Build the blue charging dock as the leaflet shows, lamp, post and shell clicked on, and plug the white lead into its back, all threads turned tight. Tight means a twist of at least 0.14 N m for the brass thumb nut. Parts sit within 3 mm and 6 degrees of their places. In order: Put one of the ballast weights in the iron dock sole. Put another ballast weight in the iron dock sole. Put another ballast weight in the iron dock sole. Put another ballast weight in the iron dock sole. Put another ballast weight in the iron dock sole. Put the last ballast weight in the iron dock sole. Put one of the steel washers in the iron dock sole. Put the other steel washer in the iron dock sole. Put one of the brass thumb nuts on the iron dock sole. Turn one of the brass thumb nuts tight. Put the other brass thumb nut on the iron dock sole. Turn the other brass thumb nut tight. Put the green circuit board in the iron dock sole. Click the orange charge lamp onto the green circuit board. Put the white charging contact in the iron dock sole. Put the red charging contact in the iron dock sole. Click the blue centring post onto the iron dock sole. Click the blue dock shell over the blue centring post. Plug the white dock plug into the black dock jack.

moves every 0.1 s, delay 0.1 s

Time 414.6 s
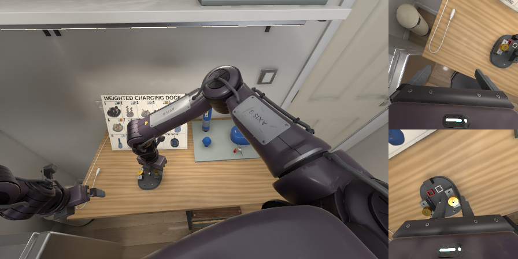C549 R456659325500600500598500479034e519548324 L402638287491597523592500540110e372541214

R501499500501448500500e495496497
R502499499500448500500e498499499
R502499499500448500500e500500500
R502500500500448500500e499503500
R501500500500447500500e498501499
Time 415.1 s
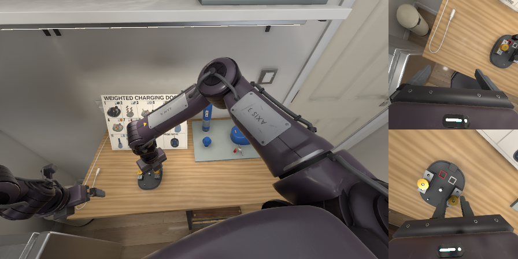C549 R456658324500600500570500571034e517544323 L402638287490597523592500540110e372541214

R501499499500447500500e498501499
R501499499501448500500e499503500
R501499499500448500500e499503500
R502500499500448500500e498501499
R502500499500448500500e498500499
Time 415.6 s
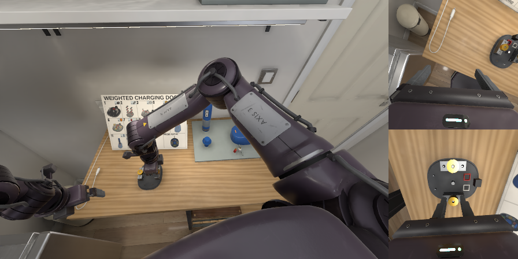C549 R456658325500600500477500597034e517544323 L402638287491597523592500540110e372541214

R501499500500448500500e499502500
R501499500500448500500
R502499499500451500500
R501499499500470500500
R501499499500490500500
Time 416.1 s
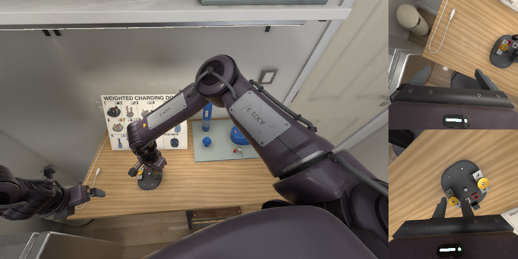C549 R456659324500600500406500534034e515541322 L402638287490597523592500540110e372541213

hold
R502499500500500500467
hold
hold
hold
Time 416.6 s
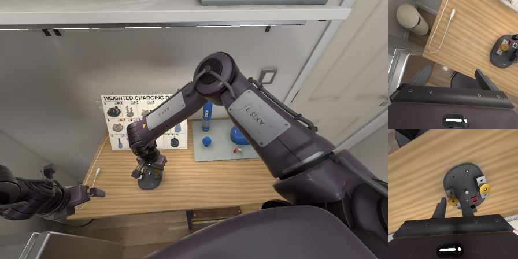C549 R456659324500600500403500525034e514541321 L402638287490597522592500540110e372541214

hold
hold
hold
hold
R501499499500523501500
R501499499500545501500
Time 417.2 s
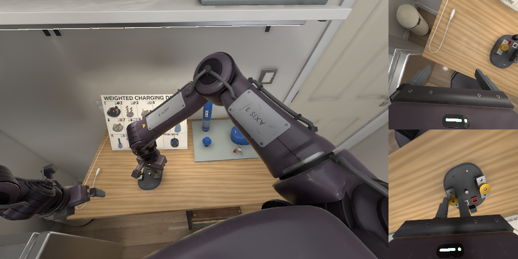C549 R456659324500600500405500530024e514541321 L402638287490597523592500540110e372541214

R501499499500552501500
R501499499500552501500
R501499499500552501500
R501499499500552501500
R501499499500552501500
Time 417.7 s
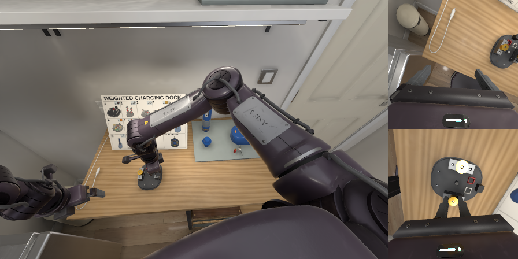C549 R456659324500600500474500596024e519549325 L402638286490597523592500540110e372541213

R501499499500553501500
R501499499500553501500
R501499499500552501500
R501499499500552501500
R501499499500552501500
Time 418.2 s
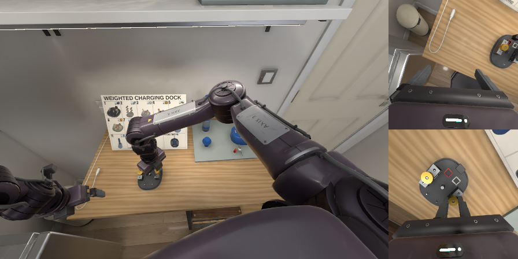C549 R456659324500600500568500574024e523559326 L402638286491597523592500540110e372541213

R501499499499552500500
R501499499499552501500e500511499
R501499499500552501500e500501500
R501499499500553501500e500500500
R501499499500552501500e499500500
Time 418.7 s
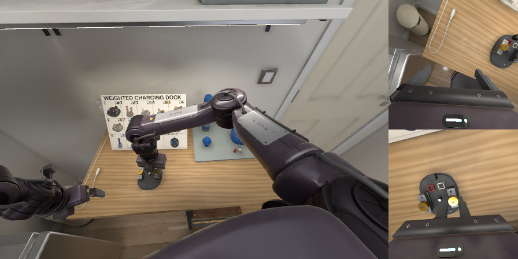C549 R456658324500600500598500482024e525564326 L402638286490597522592500540110e372541213

R501499499500552501500
R501499499500552501500e498503499
R501499499500553501500e497498499
R501499499500553501500e500498500
R501499499500552501500e499500500
